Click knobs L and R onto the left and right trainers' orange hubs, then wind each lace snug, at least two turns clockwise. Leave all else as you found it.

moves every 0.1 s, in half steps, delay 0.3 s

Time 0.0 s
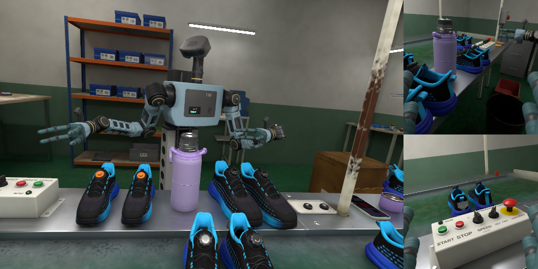C512 R374552438477507403403509524112t519434631i519566631m481566631r481434631e423562557 L556549488417507445445493583112t519566631i519434631m481434631r481566631e565576577

hold
R499494502 L500494500
R499482502e500482500 L500482500e500482500
R500462500e500464500 L500462500e500464500
R502444501e500448500 L500444503e500448500
R502432501e498444499 L500434503e503442500
R500432503e498444499 L500434503e504442498
R500436500e498444499 L502438501e503444500
R500442500e500444500 L500442500e500444500
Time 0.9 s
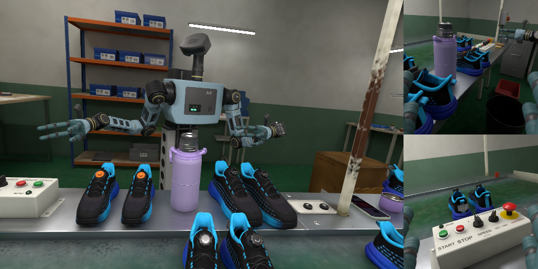C512 R374546438477507403403509524112t519434631i519566631m481566631r481434631e423556557 L556543488417507445444493583112t519566631i519434631m481434631r481566631e565570577

R500444500e500444500 L500444500e499444502
R502454501e503442502 L499454502e495444504
R500470503e503456502 L499470502e495458504
hold
hold
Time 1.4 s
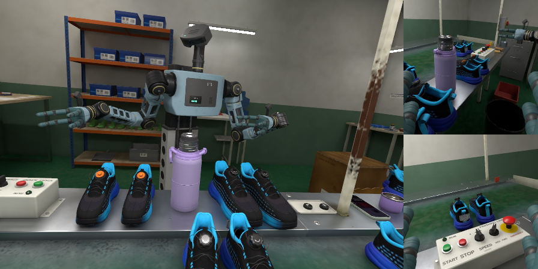C512 R374534438477507403403509524112t519434631i519566631m481566631r481434631e423545557 L556531487417507445444493583112t519566631i519434631m481434631r481566631e566559577

hold
hold
L513496509497494498500
L526496519493486493500
L542494530489476487500
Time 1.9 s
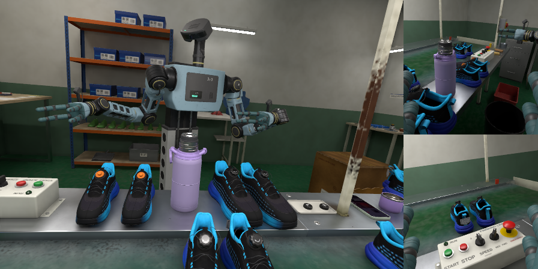C512 R374532438477507403403509524112t519434631i519566631m481566631r481434631e423542557 L556528488417507445445493583112t519566631i519434631m481434631r481566631e565556577

L553494540487470484500
L560492543486466482500
L562492544484464481500
R500498500 L564494545484464481500
L565494544484462481500e462502544
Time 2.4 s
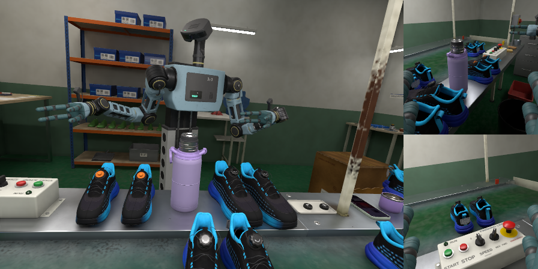C512 R374532438477507403403509524112t519434631i519566631m481566631r481434631e423542557 L564527493427509433433503574112t519566631i519434631m481434631r481566631e563556585

L564494545484462481500e459502537
L565494544484462481500e455502532
L562494544486464482500e456500528
L561494541486464482500
L553494535487468484500
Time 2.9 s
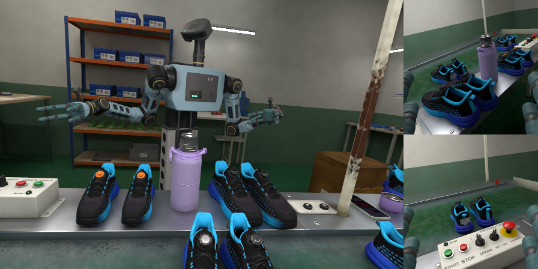C512 R374531438477507403403509524112t519434631i519566631m481566631r481434631e423542557 L577526501447509416418520554112t519566631i519434631m481434631r481566631e556556593

L544496528489474487500
L528498520493484493500
hold
hold
hold
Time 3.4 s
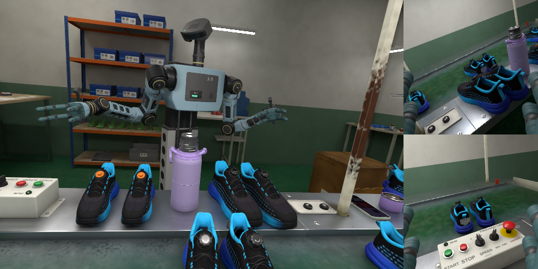C512 R374531438477507403403509524112t519434631i519566631m481566631r481434631e423542557 L587525507466506406412532534112t519566631i519434631m481434631r481566631e549556597

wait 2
B506504500
B517510500
B530518500
B540525500
B548530500
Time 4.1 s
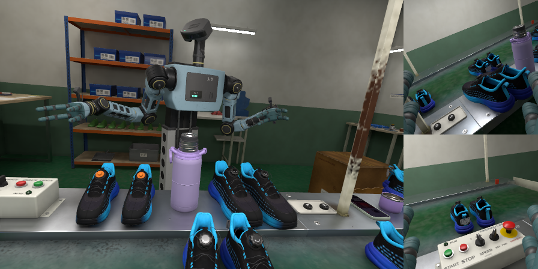C512 R374532438477507403403510524112t519434631i519566631m481566631r481434631e426542555 L588525508467506406412533533112t519566631i519434631m481434631r481566631e552556596

B553533500
B555534500
B553533500
B549530500
B542526500
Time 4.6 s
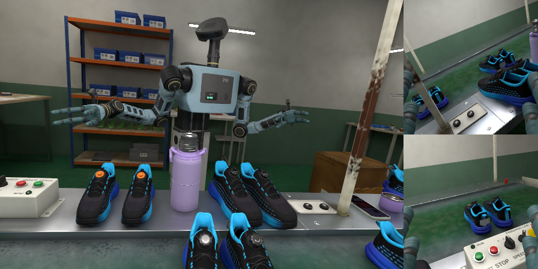C512 R403531424477507403403509524112t519434631i519566631m481566631r481434631e452542543 L616525494467506406411533533112t519566631i519434631m481434631r481566631e577556583

B533520500
B521513500
B509505500
hold
hold
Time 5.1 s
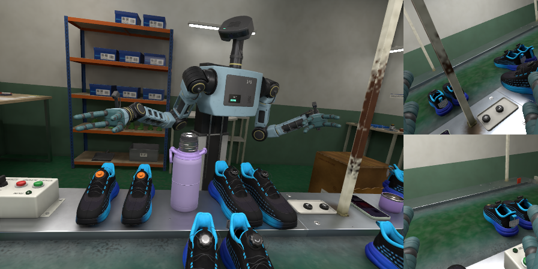C512 R425531413476507403403509524112t519434631i519566631m481566631r481434631e473542532 L638526483467506406411532533112t519566631i519434631m481434631r481566631e598556573

hold
hold
hold
hold
hold
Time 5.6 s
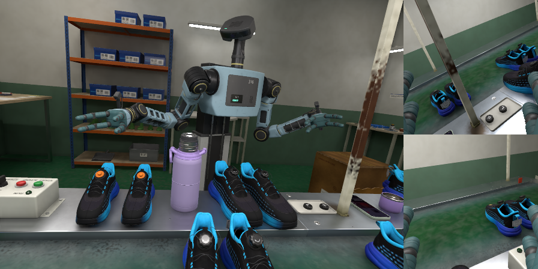C512 R423531413477507403403510524112t519434631i519566631m481566631r481434631e473542532 L637525483467506406411533533112t519566631i519434631m481434631r481566631e598556572

hold
R518492478499494509500t500512500i500488500m500488500r500512500
R538482453499486519500
R566470421496478534500t500511500i500489500m500489500r500511500
R591460400495472545500t500510499i500490499m500490499r500510499
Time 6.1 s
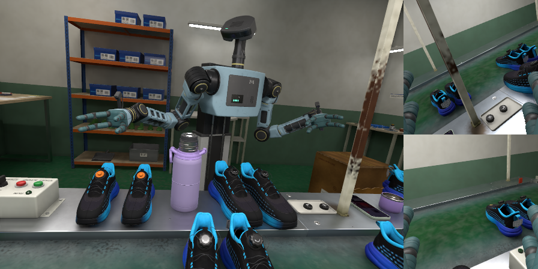C512 R424531413477507403403509524112t519435631i519565631m481565631r481435631e473542532 L637525483467506406411533533112t519566631i519434631m481434631r481566631e599556572

R615448386492466560500t500511500i500490500m500490500r500510500
R637436379489462571500t500511500i500489500m500489500r500511500
R655428385485462580500t500512500i500489500m500489500r500511500
R667422393481462585500t500511500i500489500m500489500r500511500
R678420408476462589500t500512500i500489500m500489500r500511500
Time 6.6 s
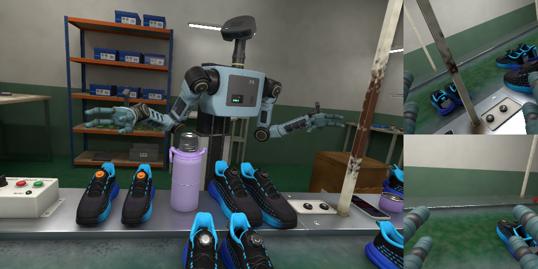C512 R442523394494498400402479506073t519456631i519546631m481546631r481454631e465545520 L637525483467506406411533533112t519566631i519434631m481434631r481566631e599556572

R683418422471464592500t500507500i500488500m500488500r500512500
R688420439466466593500t500505500i500494500m500494500r500506500
R690420453462468595500t500504500i500495500m500495500r500505500
R688424469456470594500t500506499i500492498m500492498r500508498
R686428480451472593500t500516495i500476492m500475492r500525492
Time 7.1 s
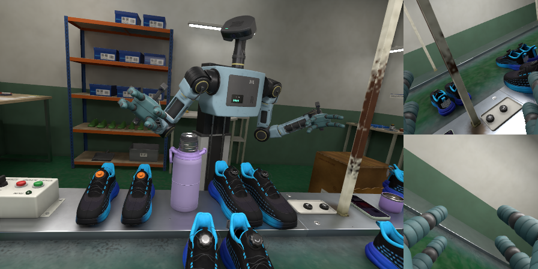C512 R476508376522488403431428493044t519471631i519530632m481530632r481470632e455546499 L637525483467506406411533533112t519566631i519434631m481434631r481566631e599556572

R679436493446474589500t500499500i500499500m500499500r500501500
R673442502442476589500t500495501
R666452512437476585500i500510503
R657460518432476582500m500505501
R649470525427476578500
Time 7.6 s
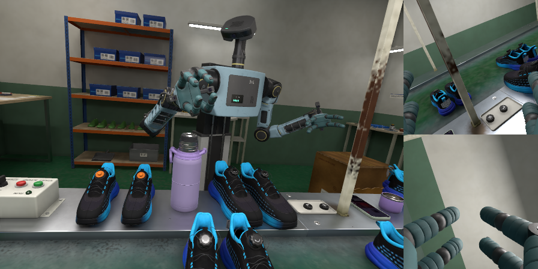C512 R509496372546480414479403511024t519479630i519519629m481519629r481481629e448539477 L637525483467506406411533533112t519566631i519434631m481434631r481566631e599556572

R638480530425476574500
R628490537420474571500
R618502545420472568500
R606512551416472563500
R597522554416470560500
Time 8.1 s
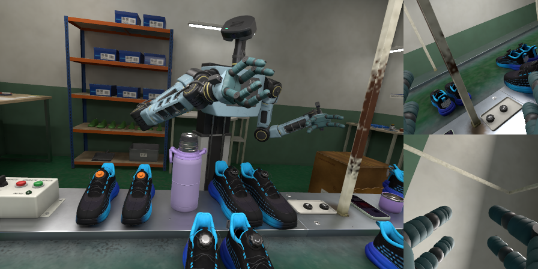C512 R541489376572475435526424559036t519474631i519526631m481526631r481474631e446526459 L637525483467506406411533533112t519566631i519434631m481434631r481566631e599556572

R586530559413468556500
R579538561412466555500
R572546564411464552500
R567552565411462550500
R563558567411460550500
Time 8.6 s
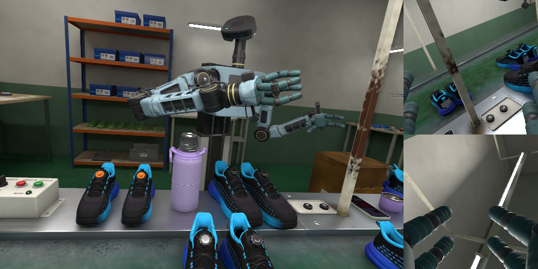C512 R559492385590478462532475591036t519474631i519526631m481526631r481473631e448515448 L637525483467506406411533533112t519566631i519434631m481434631r481566631e598556572

R561564566411460550500
R561568566411458550500
R562574564414456549500
R562578561415456550500
R563582557417456551500
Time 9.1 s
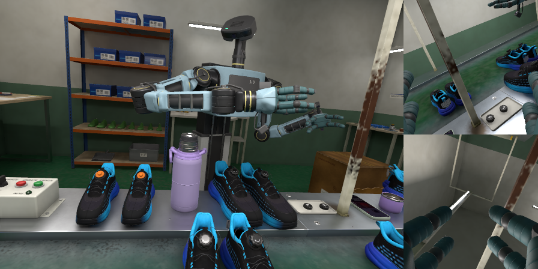C512 R574504400600499498503545589036t519474631i519526631m481526631r481473631e454510440 L637525483467506406411533533112t519566631i519434631m481434631r481566631e598556572

R561586556416456553500
R561590553416456553500
R559594552416458556500
R558598549416458556500
R557602548418458557500
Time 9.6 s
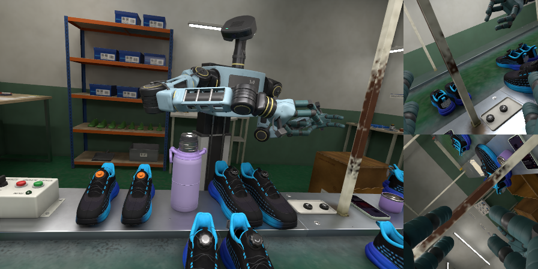C512 R585519410593532517464577552036t519474631i519526631m481526631r481473631e466508432 L637525483467506406411533533112t519566631i519434631m481434631r481566631e598556572

R554608545418458557500
R551614546416460556500
R548620546415460555500
R542626547414462552500
R535630547415462550500
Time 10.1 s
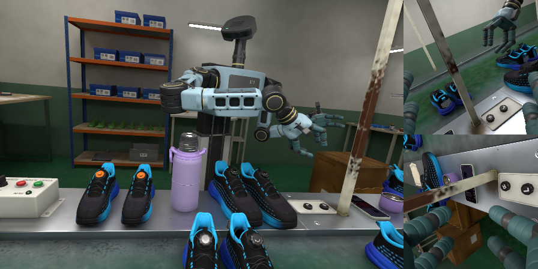C512 R597543421566575510426566487036t519474631i519526631m481526631r481473631e485506426 L637525483467506406411533533112t519566631i519434631m481434631r481566631e598556572

R525626545422466545500
R517614542428468539500
R507594535442474530500
R504572530455480522500
R499544519472488512500
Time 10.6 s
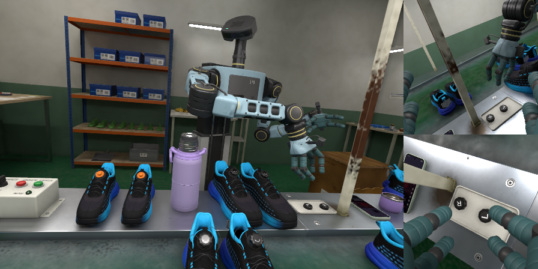C512 R603566428541589480420525445036t519474631i519526631m481526631r481473631e507508427 L638525483467506406411533533112t519566631i519434631m481434631r481566631e598556572

hold
R499508504
hold
R499500502
hold
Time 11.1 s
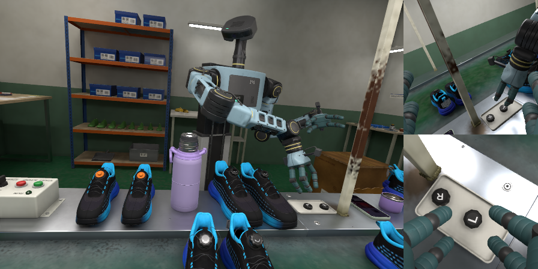C512 R603577431534586462425500434036t519474631i519526631m481526631r481473631e514511430 L638525483467506406411533533112t519566631i519434631m481434631r481566631e598556572

hold
hold
R496500502
hold
hold
R496498502
hold
R497498500
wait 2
R505508493
R509518487
R519534474
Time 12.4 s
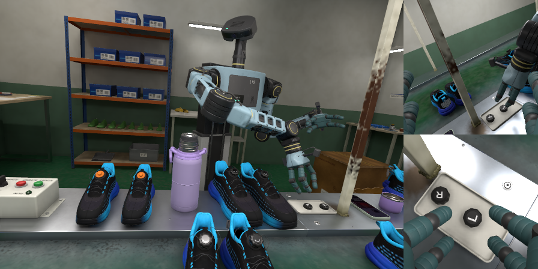C512 R603578431534586462425500433036t519474631i519526631m481526631r481473631e514511430 L638525483467506406411533533112t519566631i519434631m481434631r481566631e598556572

R523544467
R520546468500500500500
R515542479
R506534487
R503524495
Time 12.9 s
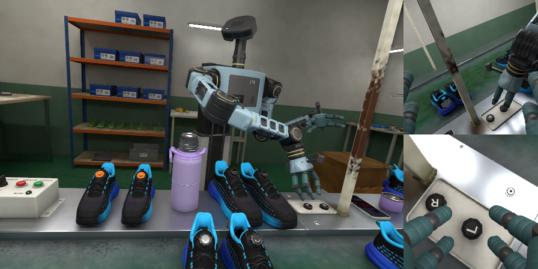C512 R607584427534586462425500433036t519474631i519526631m481526631r481473631e517513432 L638525483467506406411533533112t519566631i519434631m481434631r481566631e598556572

R500514497
hold
hold
hold
hold
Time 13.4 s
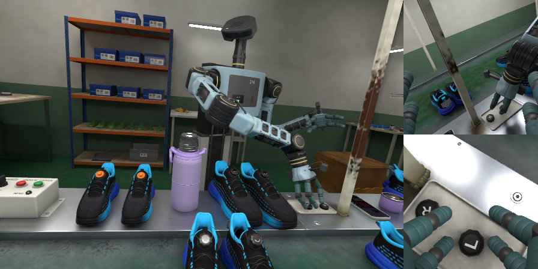C512 R608589425534586462425500433036t519474631i519526631m481526631r481473631e519515433 L638525483467506406411533533112t519566631i519434631m481434631r481566631e598556572

R497502500t500504500i500495500m500495500r500505500
R497504500
Rt500504500i500495500m500495500r500505500
R499502502t500504500i500495500m500495500r500505500
Rt500504500i500495500m500495500r500505500
Rt500504500i500495500m500499500r500501500
Rt500504500i500495500m500501500
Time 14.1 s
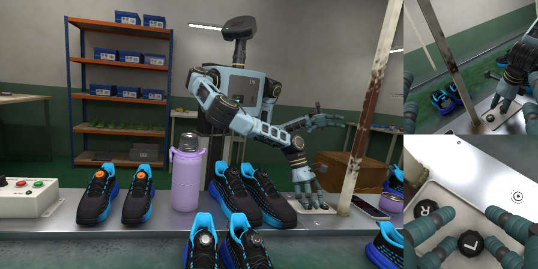C512 R608589425534586462425500433027t519478631i519521631m481522631r481478631e519516433 L638525483467506406411533533112t519566631i519434631m481434631r481566631e598556572

Rt500504500i500495500
Rt500504500i500495500
Rt500504500i500495500
Rt500504500i500495500
Rt500504500i500495500
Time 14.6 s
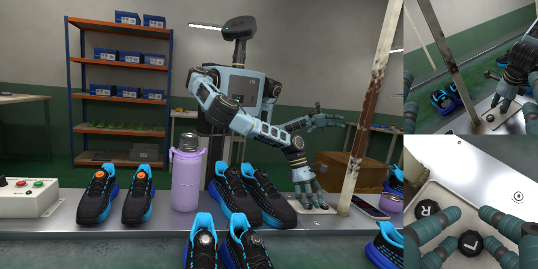C512 R608589425534586462425500433012t519485631i519513631m481522631r481478631e519516433 L638525483467506406411533533112t519566631i519434631m481434631r481566631e598556572

Rt500504500i500495500
Rt500504500i500495500
Rt500504500
Rt500504500
R497496500t500501499i500497498m500496499r500504499
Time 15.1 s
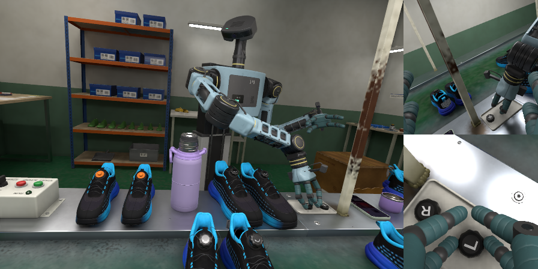C512 R608589425534586462425500433000t519490631i519507631m481522631r481478631e519516433 L638525483467506406411533533112t519566631i519434631m481434631r481566631e598556572

R497488500t500502498i500494497m500494498r500506498
R497474500
R497460500t500503499m500494499r500506499
R497446500i500495498r500506499
R499438502
R500438500
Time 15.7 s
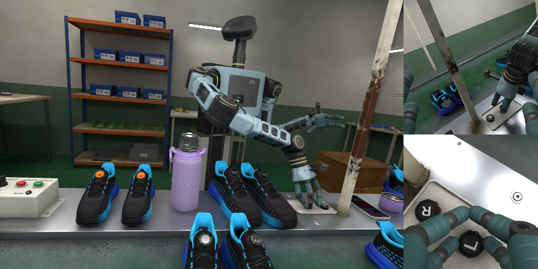C512 R608587425534586462425500433000t519492630i519505631m481521631r481479631e518514432 L638525483467506406411533533112t519566631i519434631m481434631r481566631e598556572

R500444500
R497462500
hold
R499490502
hold
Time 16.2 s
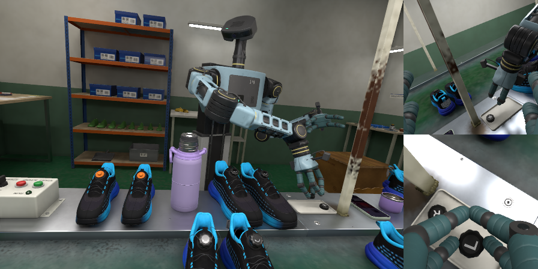C512 R608577425534586462425500433000t519492631i519505631m481521631r481479631e517510430 L638525483467506406411533533112t519566631i519434631m481434631r481566631e598556572

Rt500502499
hold
hold
Ri500496498
hold
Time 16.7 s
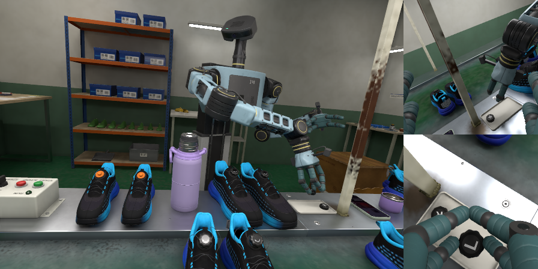C512 R608575425534586462425500433000t519492630i519505631m481521631r481479631e517509430 L638525483467506406411533533112t519566631i519434631m481434631r481566631e598556572

hold
hold
hold
hold
Rt500502499
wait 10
Ri500497498
hold
Rt500501499
hold
hold
hold
Rt500502500
hold
hold
Rt500502499
Ri500496499
hold
hold
R501480498
R505456496501502498500
R506426492
R505402489504504498500
R498380486505504496500
R486366482506506495500
R467362481506508495500
